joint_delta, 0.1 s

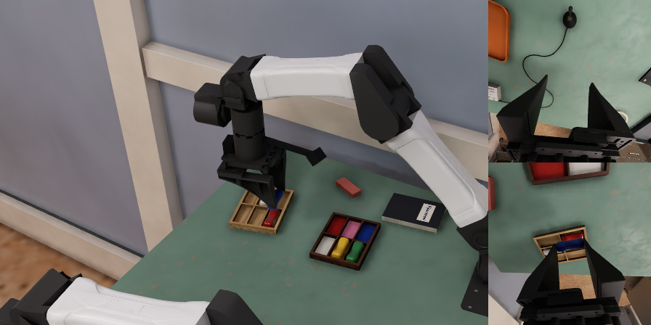R joints 2 42 59 79 90 -5, 463 -287 70, 0 1 -100, -12 99 1, 48. L joints 0 28 72 83 90 2, 398 296 114, -5 0 -100, -3 100 0, 75. Camera -78 725 1002, 41 -69 -60, -89 -45 -9

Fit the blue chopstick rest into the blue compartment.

R491400638454500503495
